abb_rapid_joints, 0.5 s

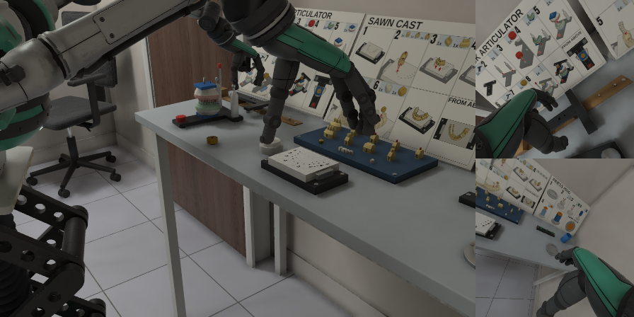R joints 83 87 -53 113 -100 75 -154, 497 -385 226, 1 0 -100, 100 0 1, 96, tips 15 -12 123, 21 106 124, 4 106 125, -13 107 122, -28 104 102. L joints -47 124 39 84 81 -44 53, 627 411 83, -2 -1 -100, -94 -34 2, 60, tips 15 -9 124, 24 -84 126, 6 -84 126, -10 -40 66, -21 -39 60. Torso joints 209. Base. Camera 276 -902 428, 21 89 -39, 97 -25 -5
T_ROB_R: MoveAbsJ [83.3,86.8,-53.4,112.7,-99.5,75.4,-153.8], vmax, fine, tool0;
T_ROB_R: g_MoveTo 96.0;
T_ROB_R: Set_thumb [15.0,-12.0,123.1];
T_ROB_R: Set_index [21.1,105.7,124.2];
T_ROB_R: Set_middle [4.0,106.3,125.3];
T_ROB_R: Set_ring [-12.5,106.7,121.6];
T_ROB_R: Set_little [-28.1,104.4,102.2];
T_ROB_L: MoveAbsJ [-47.4,123.8,38.6,84.4,81.2,-43.5,53.2], vmax, fine, tool0;
T_ROB_L: g_MoveTo 59.8;
T_ROB_L: Set_thumb [15.1,-9.2,124.4];
T_ROB_L: Set_index [23.5,-83.8,125.5];
T_ROB_L: Set_middle [6.0,-84.1,125.7];
T_ROB_L: Set_ring [-9.8,-40.0,66.2];
T_ROB_L: Set_little [-21.4,-38.7,59.9];
Set_torso [209.3];
Set_base [0.0,0.0,0.0];

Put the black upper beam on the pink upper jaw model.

T_ROB_R: MoveAbsJ [83.3,86.8,-53.4,112.6,-99.5,75.4,-153.8], vmax, fine, tool0;
T_ROB_R: Set_thumb [14.9,-12.0,123.1];
T_ROB_L: MoveAbsJ [-54.8,128.6,39.6,76.0,83.8,-38.7,52.3], vmax, fine, tool0;
T_ROB_L: g_MoveTo 60.0;
T_ROB_L: Set_thumb [15.3,-9.2,124.4];
T_ROB_L: Set_index [23.5,-84.3,125.5];
T_ROB_L: Set_middle [5.9,-84.7,125.7];
T_ROB_L: Set_ring [-9.8,-39.9,66.3];
T_ROB_L: Set_little [-21.0,-39.2,59.5];
Set_base [-0.1,-0.1,0.0];
